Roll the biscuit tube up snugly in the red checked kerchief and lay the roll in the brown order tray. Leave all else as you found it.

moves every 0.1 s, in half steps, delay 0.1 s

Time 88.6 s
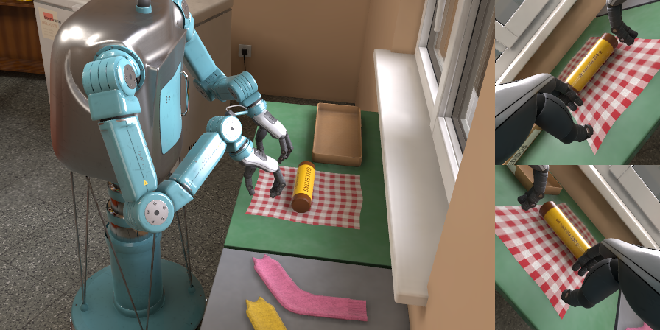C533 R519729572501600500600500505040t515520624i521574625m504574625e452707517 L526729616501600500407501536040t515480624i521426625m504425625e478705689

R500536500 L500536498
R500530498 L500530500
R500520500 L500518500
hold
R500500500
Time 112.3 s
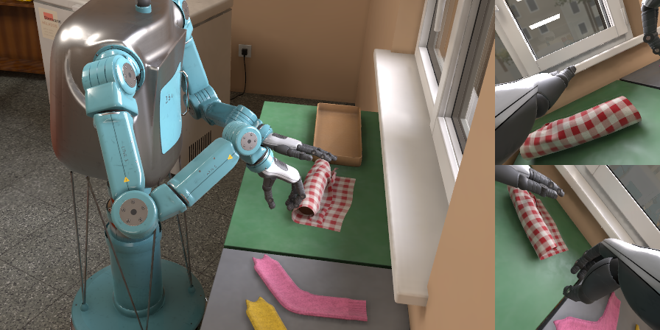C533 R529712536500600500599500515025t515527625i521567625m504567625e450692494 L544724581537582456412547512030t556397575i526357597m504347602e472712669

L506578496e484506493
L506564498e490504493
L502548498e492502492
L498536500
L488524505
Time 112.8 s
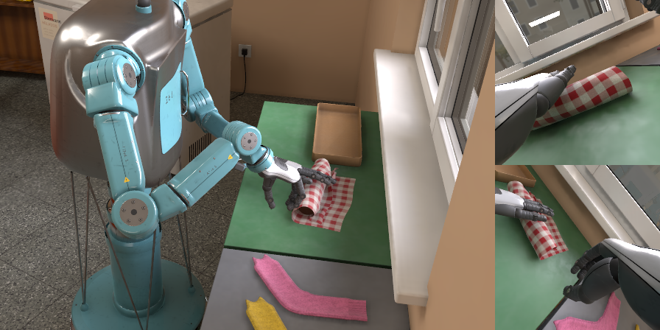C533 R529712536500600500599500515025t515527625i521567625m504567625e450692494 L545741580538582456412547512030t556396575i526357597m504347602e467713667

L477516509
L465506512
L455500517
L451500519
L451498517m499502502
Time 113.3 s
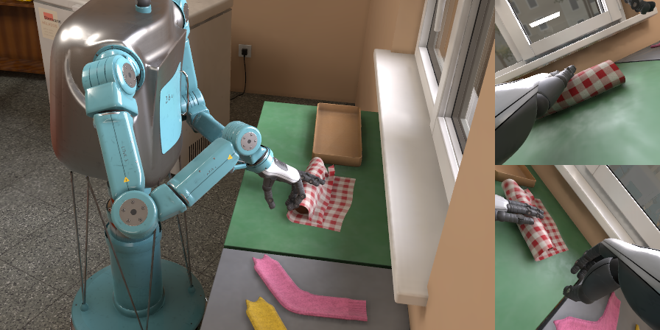C533 R529712536500600500599500515025t515527625i521567625m504567625e450692494 L537743583538581456413547512030t556396575i526357597m505345600e461715669

L457498515e469502522
L467500512m498502503e479500519
L496502502
L526504492m498503503
L545506485m498504504
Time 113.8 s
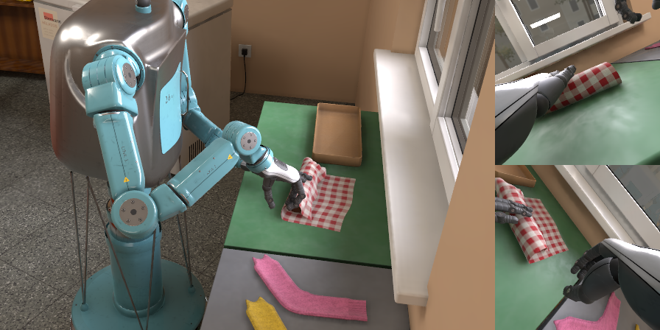C533 R529712536500600500599500515025t515527625i521567625m504567625e450692494 L530743585538581456413547512030t556396575i526357597m505345600e454715674

L551506481
L553506481m498503504
L553504481498500502500
L551506481e545492475
L551506481e545490475
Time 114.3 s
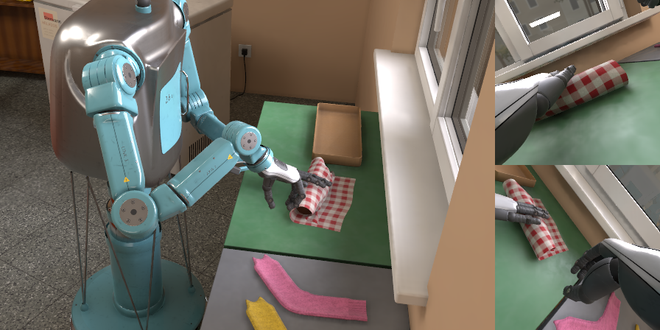C533 R529712536500600500599500515025t515527625i521567625m504567625e450692494 L544743580538581456413547511030t556396575i526357597m504346601e464714667

L551508481e543490473
L547506481m500503503e539488474
L533500488m500503503
L520492493
L510478495m501501501
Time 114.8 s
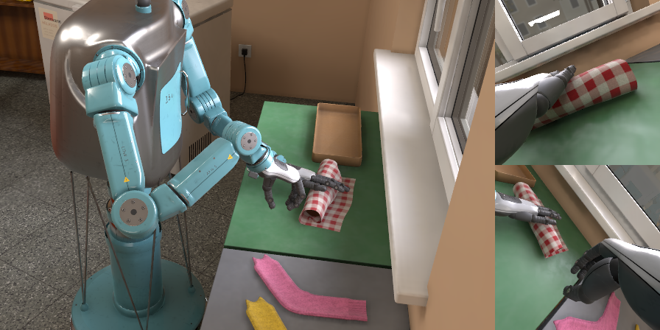C533 R529712536500600500599500515025t515527625i521567625m504567625e450692494 L555743576538581456412547511029t556396575i526357597m503349604e474711661

L502464498m501499499
L498462500m501498497
L498464500m500498497
L500478500
L500490500
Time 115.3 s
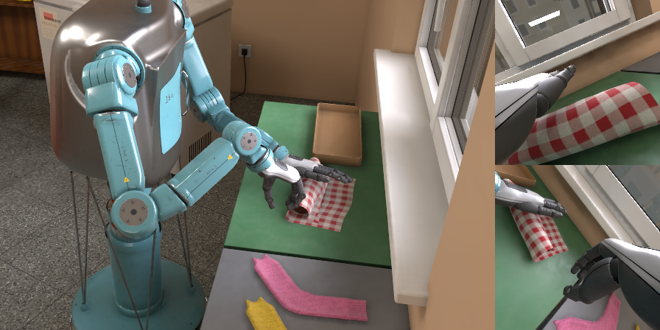C533 R529712536500600500599500515025t515527625i521567625m504567625e450692494 L555735576538581456412547511029t556396575i526357597m504347602e476711662

Lm500499500
hold
hold
hold
hold
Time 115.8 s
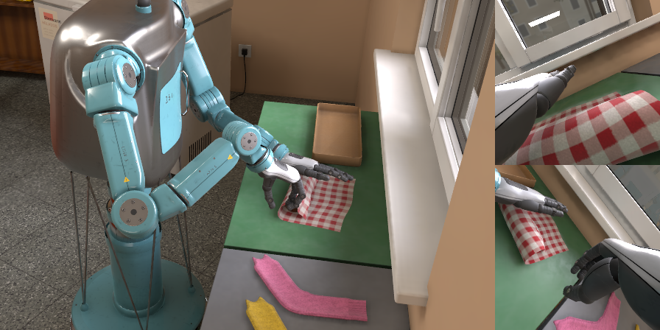C533 R529712536500600500599500515025t515527625i521567625m504567625e450692494 L555734576538581456412547511030t556396575i526357597m504346602e476711662

hold
hold
hold
hold
hold
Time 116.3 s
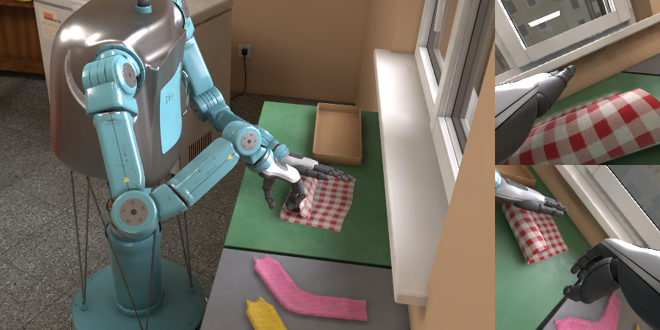C533 R529712536500600500599500515025t515527625i521567625m504567625e450692494 L555735576537581456412547511030t556396575i526357597m504346602e476711662

hold
hold
hold
hold
L480502505500498500500
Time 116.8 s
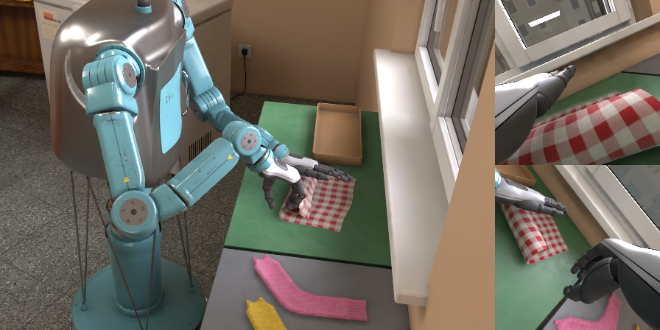C533 R529712536500600500599500515025t515527625i521567625m504567625e450692494 L555735576537581456412547511030t556396575i526357597m504346602e476711662

L459506512
L437508520500498500500e453516525
L425510522502498500500e444516531
L421510525502496500500e438514530
L425510522
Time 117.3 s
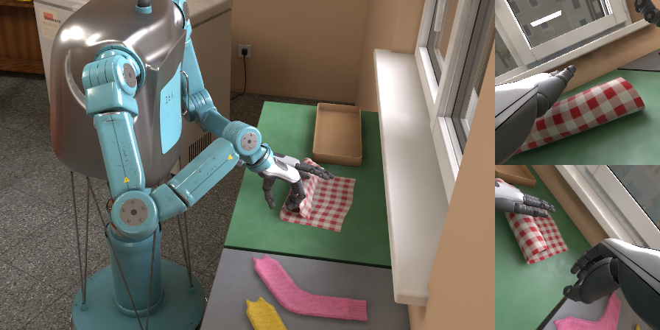C533 R529712536499600500599501515025t515527625i521567625m504567625e450692494 L543736580538582457412547510030t556396575i526357597m504346602e467714667

L443516517500498500500
L463522510
L482526505
L498528500
L520520493
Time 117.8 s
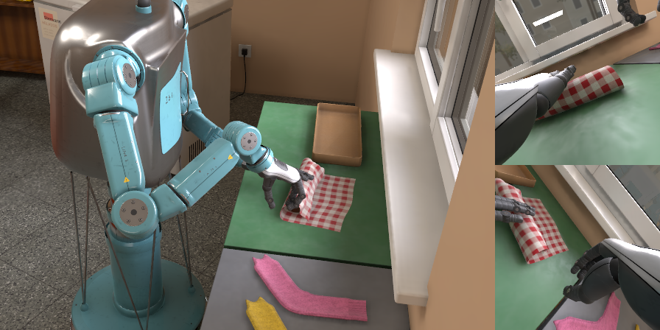C533 R529712536500600500599500515025t515527625i521567625m504567625e450692494 L530741584539582457412547509030t556396575i526357597m504346602e455715671

L537512488
L549508485
L549506483m500502502e543494479
L537496488m499503503
L522488493m499503503
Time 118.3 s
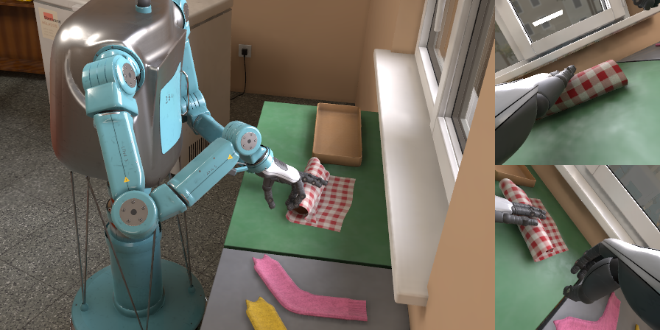C533 R529712536500600500599500515025t515527625i521567625m504567625e450692494 L540743581540581458412547509030t556396575i526357597m505345600e462715666

L510474495
L504464498m500499500
L500462500
L498464502
L498476500
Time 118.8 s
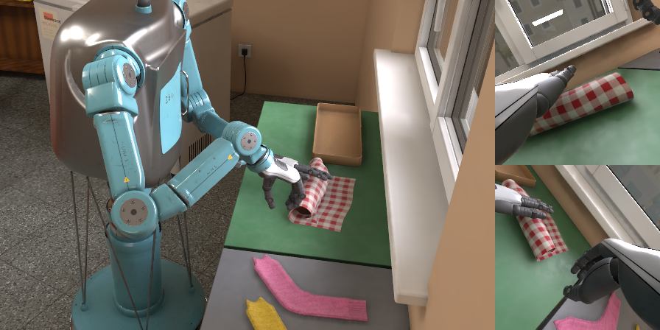C533 R529712536500600500599500515025t515527625i521567625m504567625e450692494 L542736580539582457412546509030t556396575i526357597m504346602e465714666

hold
L500500500
hold
hold
hold
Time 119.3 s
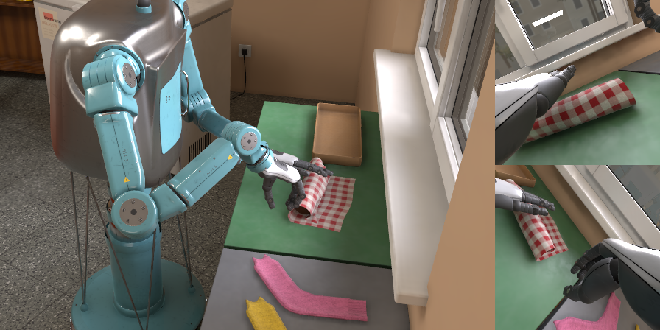C533 R529712536500600500599500515025t515527625i521567625m504567625e450692494 L542734580539582457412547509030t556396575i526357597m504346602e466714666

hold
L480506509
L461514516500502500500e471504526
L455520519e468504530
L463524516500502500500
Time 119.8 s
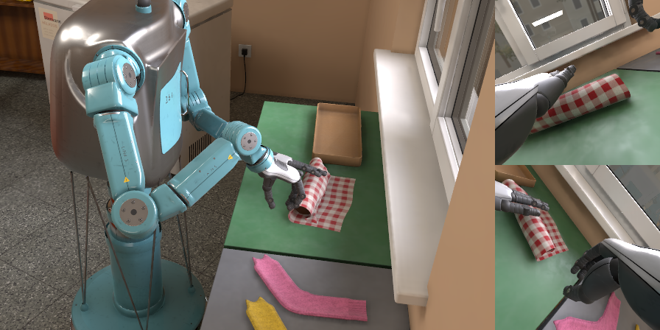C533 R529712536500600500599500515025t515527625i521567625m504567625e450692494 L538735581539582457412546509030t556396575i526357597m504346602e463714668

L479530509
L494530502
L516524495
L535514488
L549510483m500501501
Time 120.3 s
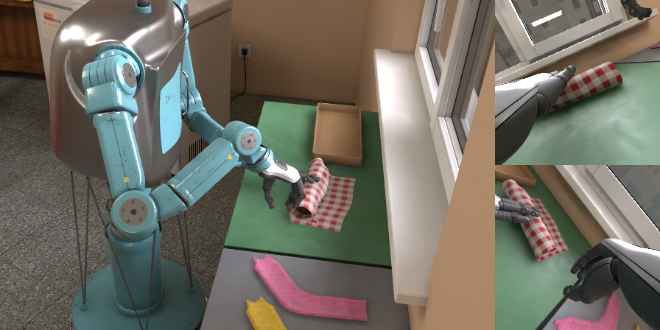C533 R529712536500600500599500515025t515527625i521567625m504567625e450692494 L535742583539581457412547510030t556396575i526357597m505345600e458715670

L553508481
L555508481m499503503e549492475
L557510481m499503503
L557512481m499503502
L555512481m498506505
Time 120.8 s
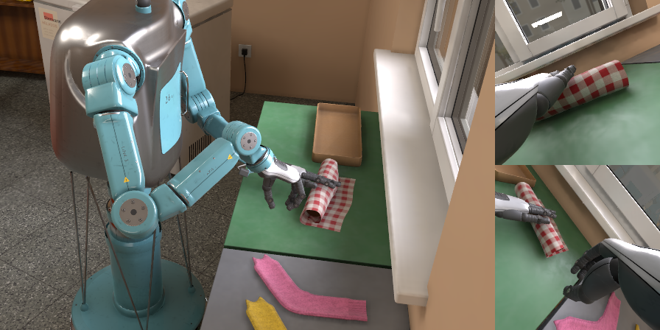C533 R529712536500600500599500515025t515527625i521567625m504567625e450692494 L548742578540581457413548510030t556396575i526357597m505345600e469713664

L555514481m498503500
L553512481m498506504
L545504485m499501498
L531490490m499501498
L516478495
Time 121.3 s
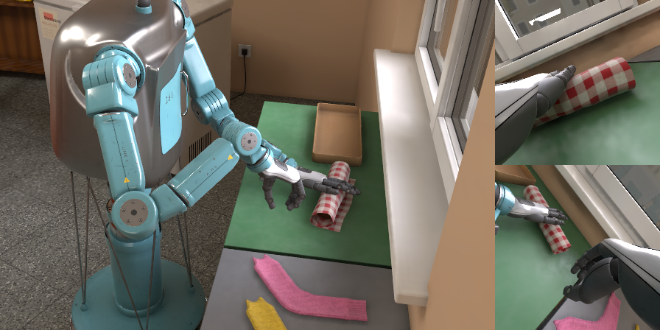C533 R529712536499600500599500515025t515527625i521567625m504567625e450692494 L563744574538582457412547510028t556396575i526357597m504350603e479709656

L506466498m501499501e517492509
L500460500m501497500
L498462500m501499501
L496476498m500500501
Lm500499500
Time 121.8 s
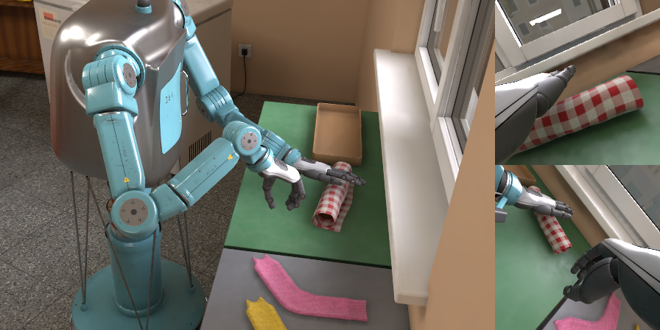C533 R529712536500600500599500515025t515527625i521567625m504567625e450692494 L564735573538582457412547510029t556396575i526357597m504348603e483708657

hold
Lm500499499
hold
hold
hold
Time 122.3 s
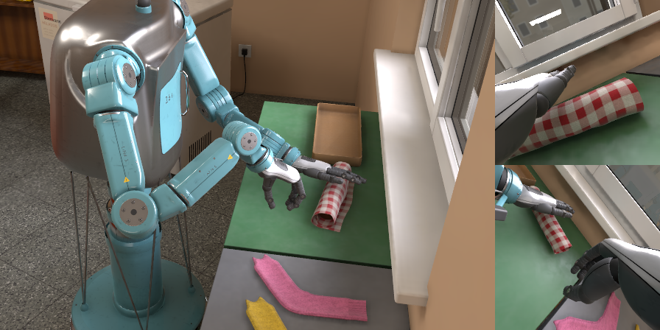C533 R529712536500600500599500515025t515527625i521567625m504567625e450692494 L564735573538582457412546510030t556396575i526357597m504347602e483707657

hold
L479504509
L457508517
L441514521
L439516522e454518531
L457524517e465512522
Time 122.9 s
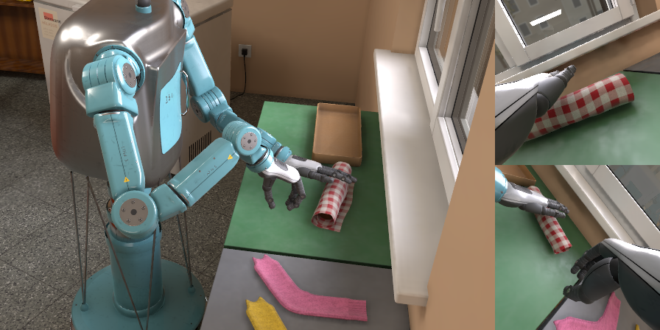C533 R529712536500600500599500515025t515527625i521567625m504567625e450692494 L556736576538582457412547510030t556396575i526357597m504346602e477710661

L480528507e480506507
L502528500e496502494
L518522495e507498488
L537512488e525492479
L549506483e536486470
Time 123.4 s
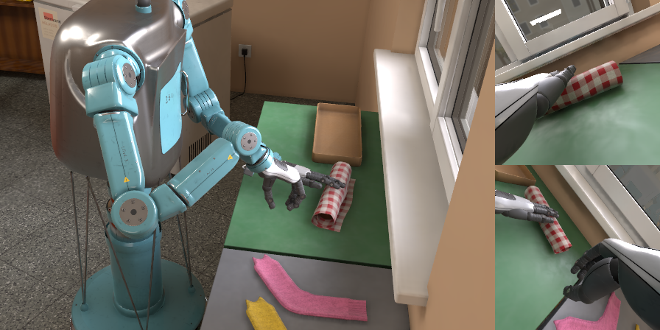C533 R529712536499600500599501515025t515527625i521567625m504567625e450692494 L552742578538582457412547510030t556396575i526357597m504346601e472712662

L557506481e540482468
L557506481m500502502e542480463
L557504481e542476463
L557504481m500502503e546472465
L553502483e550468471
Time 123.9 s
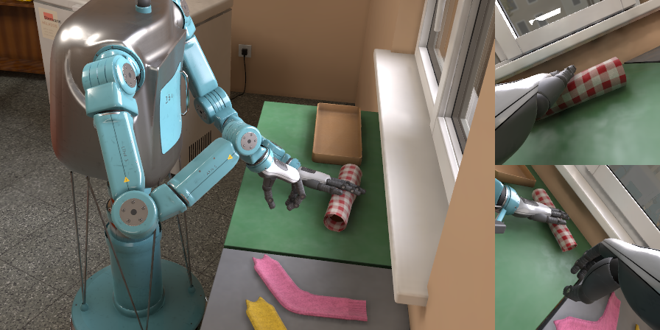C533 R529712536500600500599500515025t515527625i521567625m504567625e450692494 L565744573538582457412547510030t556396575i526357597m505346601e482707654

L545502485e547466477
L529490490e535474490
L512480495m499502502e522486505
L502470500m499501500e513496515
L496466500m500499499e509498518
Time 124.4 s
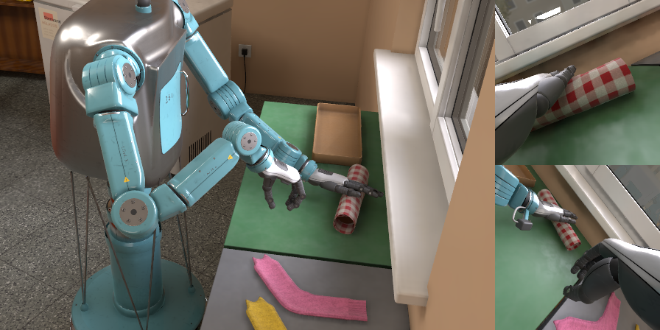C533 R529712536500600500599500515025t515527625i521567625m504567625e450692494 L576742570538582457412546510029t556396575i526357597m504348604e492700650

L496478500m500498498
hold
L500498500
hold
hold
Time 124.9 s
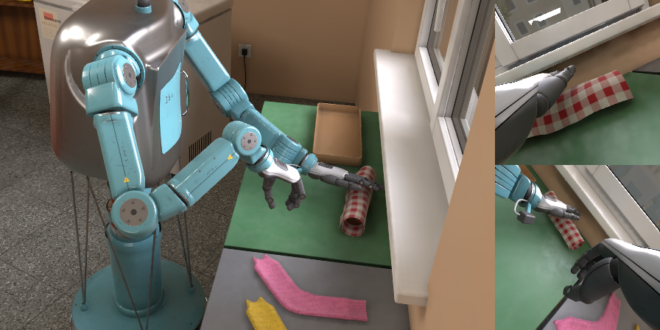C533 R529712536500600500599500515025t515527625i521567625m504567625e450692494 L575737570538582457412546510030t556396575i526357597m504346602e494700652

hold
hold
hold
hold
hold
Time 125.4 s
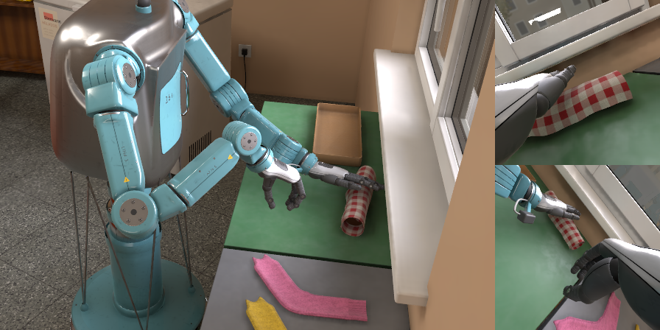C533 R529712536500600500599500515025t515527625i521567625m504567625e450692494 L575737570538582457412546510030t556396575i526357597m504346602e494700652

hold
hold
hold
hold
hold
